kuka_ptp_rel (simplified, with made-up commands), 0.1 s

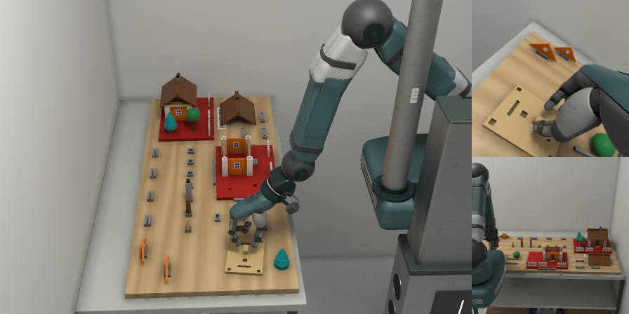R joints -95 41 126 -25 15, -4 484 64, -16 2 -99, 12 99 0, 11, tips 15 28 125, 15 65 126, 7 44 74. Torso joints 687. Base. Camera -1095 533 1118, 81 -2 -59, -3 -100 -1

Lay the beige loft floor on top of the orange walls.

PTP_REL {A1 0.04, A2 1.85, A3 -0.57, A4 -1.29, A5 -0.03}
GRIP(11.7)
